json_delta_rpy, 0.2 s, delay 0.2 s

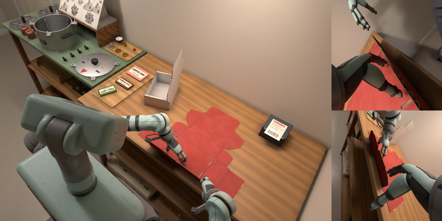R 341 -189 98, 5 4 -100, 74 67 7, 81, tips 13 -11 103, 18 89 104, 3 90 105. L 437 26 27, 14 0 -99, 1 100 0, 81, tips 12 7 104, 18 -87 105, 4 -87 105. Base. Camera -64 -301 1005, 52 42 -75, 65 -76 4

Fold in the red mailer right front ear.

{"right": {"position": {"x": -0.2, "y": -0.8, "z": -23.3}, "rotation": {"roll": 0.0, "pitch": 0.0, "yaw": 0.3}, "grip": 0.77, "thumb": {"thumb_x": 0.1, "thumb_y": 9.4, "thumb_z": 0.4}, "index": {"index_x": 0.0, "index_y": -8.5, "index_z": 0.2}, "middle": {"middle_x": 0.0, "middle_y": -8.5, "middle_z": 0.0}}, "left": {"position": {"x": 1.2, "y": -0.3, "z": -7.9}, "rotation": {"roll": 0.0, "pitch": 0.0, "yaw": 0.3}, "grip": 0.98}}
